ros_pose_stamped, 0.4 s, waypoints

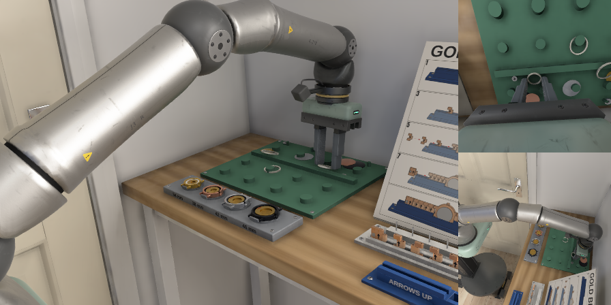R 708 22 20, -13 0 -99, 0 100 0, 30. Camera -36 -548 404, 61 71 -35, 73 -67 -9
pose: {position: {x: 0.7080, y: 0.0219, z: 0.0201}, orientation: {x: 0.000, y: -0.998, z: -0.001, w: 0.065}}
gripper: {position: 0.0297}

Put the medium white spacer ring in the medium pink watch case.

pose: {position: {x: 0.6906, y: 0.0289, z: 0.0468}, orientation: {x: -0.001, y: -0.999, z: 0.000, w: 0.053}}
gripper: {position: 0.0268}
